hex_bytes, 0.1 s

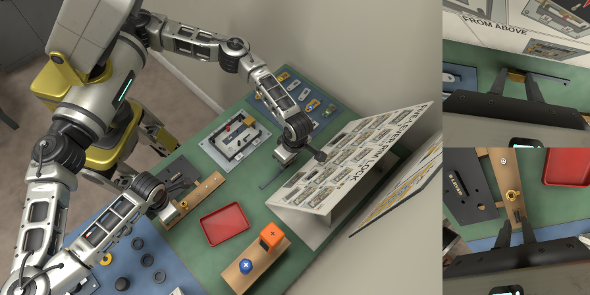R -207 850 243, 1 100 0, 67 -1 -74, 22. L 158 880 414, 0 100 0, -76 0 -65, 38. Base. Camera 896, -5 88 47, 100 6 0

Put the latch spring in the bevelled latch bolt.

80381184D800800800CCC80080179C800800800B6B800800800
